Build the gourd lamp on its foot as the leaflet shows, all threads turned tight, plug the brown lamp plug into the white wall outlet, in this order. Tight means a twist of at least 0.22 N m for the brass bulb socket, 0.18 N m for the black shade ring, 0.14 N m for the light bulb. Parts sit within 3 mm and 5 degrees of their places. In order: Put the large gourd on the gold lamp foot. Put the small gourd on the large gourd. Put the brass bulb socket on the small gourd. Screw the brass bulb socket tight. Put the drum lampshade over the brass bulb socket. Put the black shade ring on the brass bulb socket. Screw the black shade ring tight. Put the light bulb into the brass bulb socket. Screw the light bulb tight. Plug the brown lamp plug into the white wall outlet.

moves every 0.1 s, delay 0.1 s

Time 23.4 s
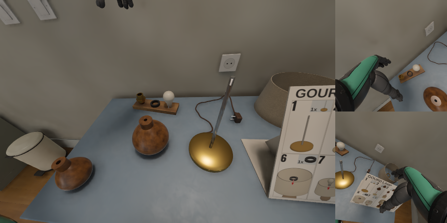C542 R581491277500600501525499597096t515488623i521606624m504606625r487607622l472604602e617501208 L470493344500600500475500403096t515512623i521394624m504394625r487393622l472396602e408495281 E516523

hold
R500497499 L500496499
R499490498e501497507 L499490498e503500506
R499482497501500500500e501492510 L499481497501500500500e505497508
R499477497e500486509 L499475497e506490506
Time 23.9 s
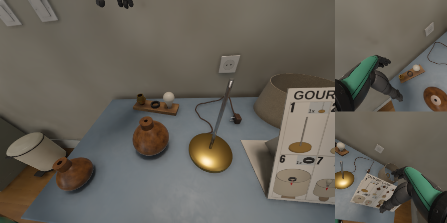C541 R581490277500600501525499597096t515488623i521606624m504606625r487607622l472604602e617503210 L470492345500600500475500403096t515512623i521394624m504394625r487393622l472396602e409498283 E516523

R499474496e498482508 L499473497e508486504
R499472498e497480507 L500472498500500500500e509483502
R500476500e497481505 L500477500e507483501
R500480501e498482502 L500480501e505483499
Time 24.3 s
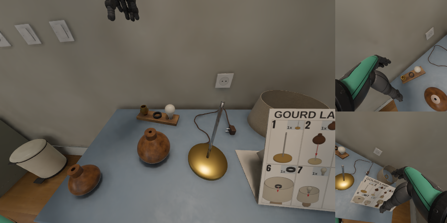C538 R582492282500600502525498597096t515488623i521606624m504606625r487607622l472604602e618509220 L472493350500600501474501403096t515512623i521394624m504394625r487393622l472396602e414505292 E516523

R500479501e498481501 L500478501e505482499
R500478500e497480501 L500478500e505481498
R500478500e497481501 L501478500e506481498
R500480501e497482501 L500481501e506483499
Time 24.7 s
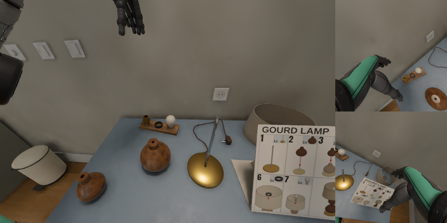C534 R584496287500600502526499597096t515488623i521606624m504606625r487607622l472604602e618513226 L474497356500600501474501404096t515512623i521394624m504394625r487393622l472396602e419510297 E516523

R500480501e497482501 L501481501e506484499
R500481501e497482500 L500482502e506485500
R500480501e497481499 L500481501e508484500
R500483502e498483499 L501484501e509488500
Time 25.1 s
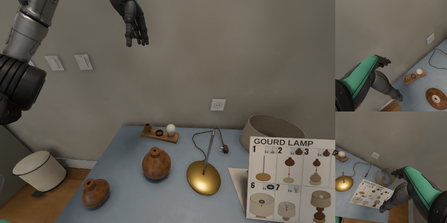C532 R586499293500600501526499597096t515488623i521606624m504606625r487607622l472604602e618517231 L476500362500600501473501404096t515512623i521394624m504394625r487393622l472396602e423514302 E516523

R501489502e499486497 L501490502499500501500e508492501
R501496502499500500500e501492496 Le506498502
L500500502
hold
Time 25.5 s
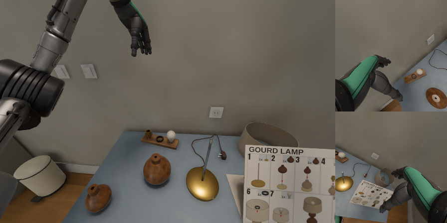C530 R587503297500600500526500596096t515488623i521606624m504606625r487607622l472604602e619519233 L477505366500600500473500404096t515512623i521394624m504394625r487393622l472396602e427518305 E516523

L500500500
R500498500
E499501
E488516
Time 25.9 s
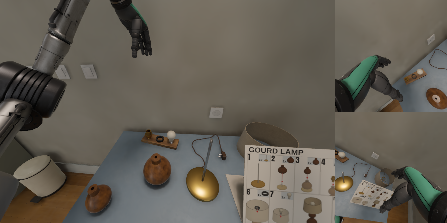C530 R587503297500600500526500596096t515488623i521606624m504606625r487607622l472604602e619518233 L477505366499600500473500404096t515512623i521394624m504394625r487393622l472396602e427519305 E516523

E469543
E450570
E441582
E450570
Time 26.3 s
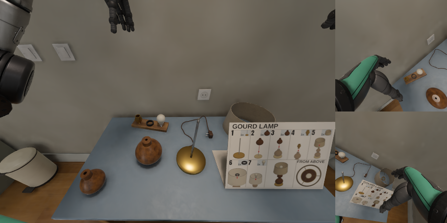C541 R577498309500600500514500599096t515488623i521606624m504606625r487607622l472604602e617514250 L460501363499600500486500401096t515512623i521394624m504394625r487393622l472396602e417514297 E508534

hold
hold
hold
hold
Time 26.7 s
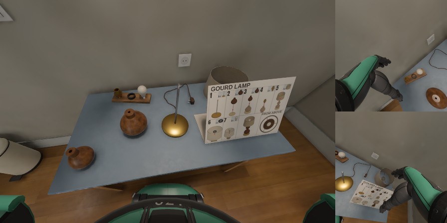C552 R565494321500600500500500600096t515488623i521606624m504606625r487607622l472604602e613510268 L441496359499600500500500400096t515512623i521394624m504394625r487393622l472396602e409510287 E500545

hold
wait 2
B501497503
B506487511
B513473523
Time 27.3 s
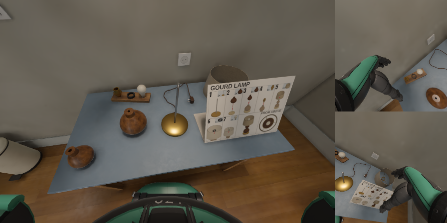C552 R565494321500600501500499600096t515488623i521606624m504606625r487607622l472604602e613510268 L441496358500600500500500400096t515512623i521394624m504394625r487393622l472396602e409510287 E500545

B519460534
B522453540
B523452541
B520458536
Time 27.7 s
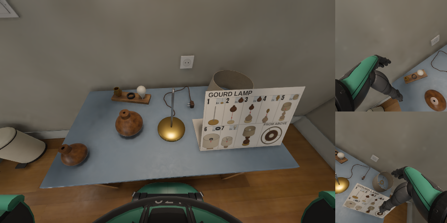C552 R565494321500600500500500600096t515488623i521606624m504606625r487607622l472604602e610510265 L441496358499600500500500400096t515512623i521394624m504394625r487393622l472396602e406510287 E500545

B515470527
B507485514
hold
L494499496
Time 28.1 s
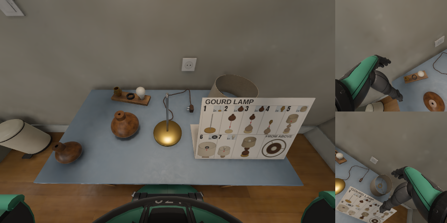C552 R565495321500600500500500600096t515488623i521606624m504606625r487607622l472604602e612510267 L441496358499600500500500400096t515512623i521394624m504394625r487393622l472396602e407510286 E500545

hold
hold
hold
hold
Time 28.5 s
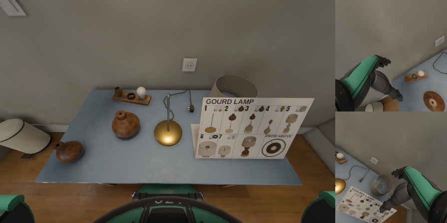C552 R565494321500600501500499600096t515488623i521606624m504606625r487607622l472604602e612510268 L441496358499600500500500400096t515512623i521394624m504394625r487393622l472396602e408510287 E500545

hold
hold
hold
hold
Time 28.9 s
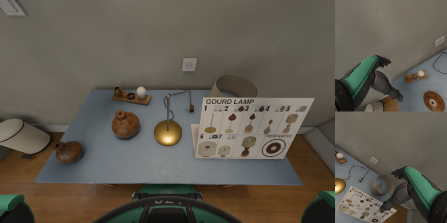C552 R565494321500600501500499600096t515488623i521606624m504606625r487607622l472604602e613510268 L441496358499600500500500400096t515512623i521394624m504394625r487393622l472396602e409510287 E500545

hold
Li501500500r500505501
Lm501500500r500528499l501515506
Li502500500m502500500r501560478l505546502
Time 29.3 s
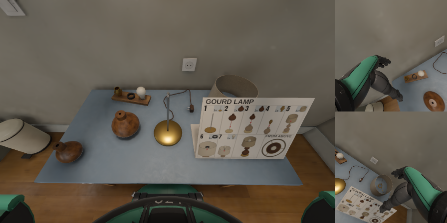C552 R565494321500600500500500600096t515488623i521606624m504606625r487607622l472604602e612510268 L441496358499600500500500400096t515512623i522395624m504394625r488397622l472396603e408510287 E500545

Lr502558452l507563477
Lr504533448l506546454
Ll503517460
Ll501500479
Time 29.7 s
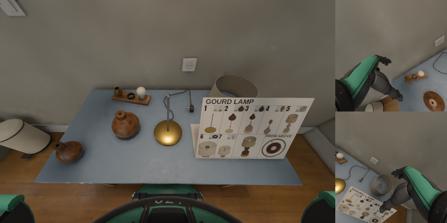C552 R565494321500600500500500600096t515488623i521606624m504606625r487607622l472604602e613510268 L441496358499600500500500400096t515512623i523394624m506394625r490460572l479463572e408510287 E500545

hold
R500501500 L500500499t500496501i501507501m500504500r500500499l501500497
R500504500500500502500 L500503497500501499500t500490501i501513501m500510500
R499509499500499504500e508506491 L500507494500503498500t500489501i500514501m500512500l500500499e488505495
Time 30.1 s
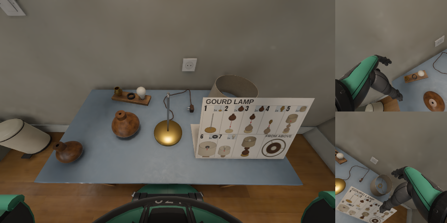C552 R565495321500600501500499600096t515488623i521606624m504606625r487607622l472604602e613510268 L441496358499600500500500400096t515510624i524399625m506396625r490460566l479461561e408510287 E500545

R498517499500498507500e514509483 L500514490500505498500t500488500i500510500m500512500e481509491
R498525499500497511500 L499521487500508496500t500495500i500504500m500505500
R498534499499496515500 L499531483499511494500t500494500i500502500m500505500
R497541499498495517500 L500538481498513493500t500493500i500502500l500500499
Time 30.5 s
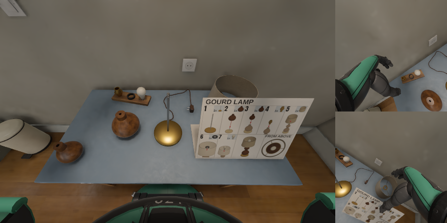C552 R564503321488599500496499600096t515488623i521606624m504606625r487607622l472604602e618515263 L441504354504600500491501400072t515498624i524411626m506409625r490460566l479461560e402515284 E500545

R497544500498495519500 L500543480498514493500t500498500i500501500m500501500
R498545500498495519500 L500545481498514493500t500495500i500502500m500502500
R499545499498495519500 L499546481498514493500t500501500i500499500l501500500e474529472
R499542499498496518500 L500547482497515492500
